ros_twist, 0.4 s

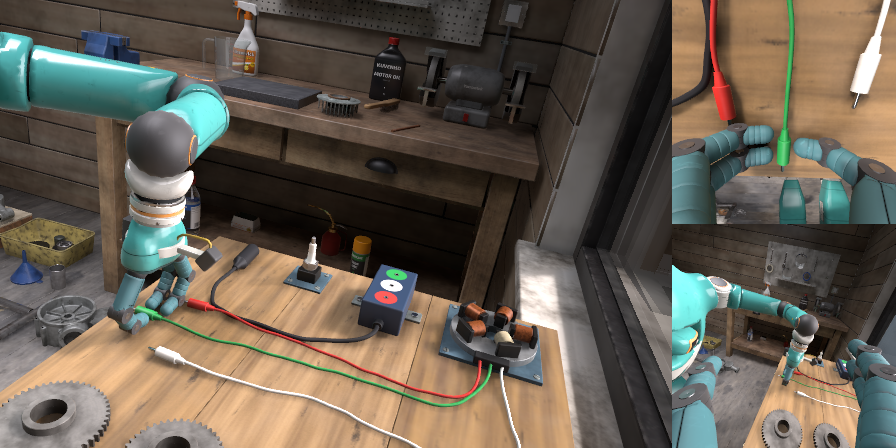R 463 -140 259, -18 98 -8, 94 20 26, 126, tips 0 -75 146, 12 74 147, -12 74 147. L 470 142 -1, -8 0 -100, -2 -100 0, 17, tips 0 17 129, 12 -17 129, -12 -17 130. Base. Camera 811 -322 398, -23 89 -40, 94 30 14

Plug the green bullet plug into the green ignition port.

right_twist: {linear: {x: 0.000, y: 0.000, z: 0.000}, angular: {x: 0.00, y: 0.00, z: 0.00}}
right_gripper: {position: 0.126}
right_thumb: {thumb_x: 0.000, thumb_y: 0.000, thumb_z: 0.000}
right_index: {index_x: 0.000, index_y: 0.000, index_z: 0.000}
right_middle: {middle_x: 0.000, middle_y: 0.000, middle_z: 0.000}
left_twist: {linear: {x: 0.000, y: 0.000, z: 0.001}, angular: {x: 0.00, y: 0.00, z: 0.00}}
left_gripper: {position: 0.008}
left_thumb: {thumb_x: 0.000, thumb_y: -0.012, thumb_z: -0.001}
left_index: {index_x: 0.000, index_y: 0.013, index_z: 0.000}
left_middle: {middle_x: 0.000, middle_y: 0.016, middle_z: 0.000}
cmd_vel: {linear: {x: 0.000, y: 0.000}, angular: {z: 0.000}}
